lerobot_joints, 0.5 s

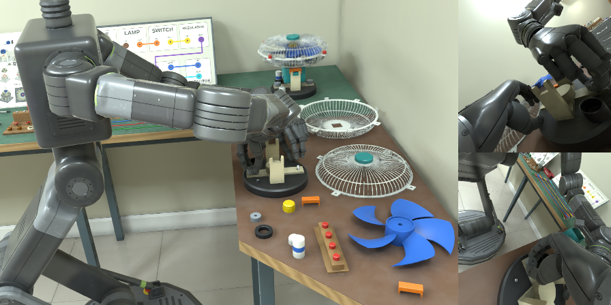R joints 88 42 -108 93 -55 56 102, 408 -121 48, -1 1 -100, -37 93 1, 17, tips 15 30 124, 23 62 126, 7 62 126, -10 43 56, -22 42 51. L joints 48 10 -53 62 110 -43 -75, 535 -111 50, 12 -61 -78, -15 77 -62, 29, tips 15 -25 124, 24 -69 125, 6 -69 126, -10 -40 66, -21 -39 60. Torso joints 311. Camera 110 -1194 688, 19 86 -47, 96 -26 -7
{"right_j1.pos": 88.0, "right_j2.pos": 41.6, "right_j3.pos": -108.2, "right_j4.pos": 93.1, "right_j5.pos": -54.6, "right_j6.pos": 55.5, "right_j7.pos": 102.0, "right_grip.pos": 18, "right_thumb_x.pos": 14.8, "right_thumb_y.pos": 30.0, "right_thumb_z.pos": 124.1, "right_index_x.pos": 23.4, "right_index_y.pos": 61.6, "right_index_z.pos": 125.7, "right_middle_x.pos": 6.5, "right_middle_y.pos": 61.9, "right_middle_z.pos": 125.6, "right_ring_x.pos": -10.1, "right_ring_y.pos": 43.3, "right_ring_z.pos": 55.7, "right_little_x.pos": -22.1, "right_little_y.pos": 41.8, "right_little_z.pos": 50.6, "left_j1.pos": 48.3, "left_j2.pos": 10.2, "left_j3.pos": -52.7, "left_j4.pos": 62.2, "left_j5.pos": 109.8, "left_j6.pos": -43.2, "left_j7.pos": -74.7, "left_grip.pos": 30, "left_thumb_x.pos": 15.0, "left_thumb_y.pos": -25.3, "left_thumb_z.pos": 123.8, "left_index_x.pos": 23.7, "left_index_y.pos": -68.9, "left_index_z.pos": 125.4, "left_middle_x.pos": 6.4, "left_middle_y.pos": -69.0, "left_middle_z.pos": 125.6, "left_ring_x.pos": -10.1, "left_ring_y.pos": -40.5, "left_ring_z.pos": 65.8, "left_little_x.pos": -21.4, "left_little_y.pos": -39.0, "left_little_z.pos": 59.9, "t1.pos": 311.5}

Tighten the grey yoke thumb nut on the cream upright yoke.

{"right_j1.pos": 86.5, "right_j2.pos": 35.1, "right_j3.pos": -105.8, "right_j4.pos": 84.6, "right_j5.pos": -52.7, "right_j6.pos": 70.7, "right_j7.pos": 83.9, "right_grip.pos": 22, "right_thumb_x.pos": 14.9, "right_thumb_y.pos": 27.3, "right_thumb_z.pos": 124.2, "right_index_x.pos": 23.6, "right_index_y.pos": 64.4, "right_index_z.pos": 125.9, "right_middle_x.pos": 6.6, "right_middle_y.pos": 64.5, "right_middle_z.pos": 126.1, "right_ring_x.pos": -10.4, "right_ring_y.pos": 42.6, "right_ring_z.pos": 55.9, "right_little_x.pos": -21.6, "right_little_y.pos": 41.8, "right_little_z.pos": 50.9, "left_j1.pos": 47.8, "left_j2.pos": 9.8, "left_j3.pos": -52.5, "left_j4.pos": 61.1, "left_j5.pos": 109.9, "left_j6.pos": -43.4, "left_j7.pos": -76.1, "left_grip.pos": 46, "left_thumb_x.pos": 11.7, "left_thumb_y.pos": -10.3, "left_thumb_z.pos": 125.2, "left_index_x.pos": 23.8, "left_index_y.pos": -68.9, "left_index_z.pos": 125.5, "left_middle_x.pos": 6.4, "left_middle_y.pos": -69.2, "left_middle_z.pos": 125.6, "left_ring_x.pos": -10.2, "left_ring_y.pos": -40.4, "left_ring_z.pos": 65.1, "left_little_x.pos": -21.0, "left_little_y.pos": -38.9, "left_little_z.pos": 59.6, "t1.pos": 311.2}
